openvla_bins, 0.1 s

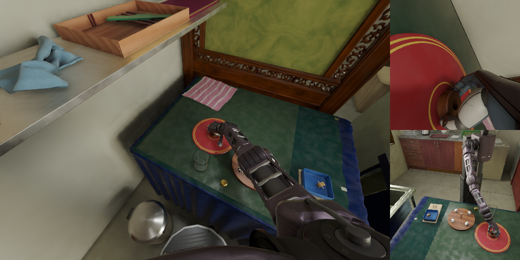R 117 18 881, 24 33 91, -79 -48 38, 41, tips 13 13 105, 20 67 105, 5 67 105, -8 34 51, -17 33 46. Base. Camera 725, 0 -62 -78

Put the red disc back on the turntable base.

128 122 121 128 128 128 83 128 125 130 128 130 129 128 129 129 128 128 127 128 128 128 128 128 128
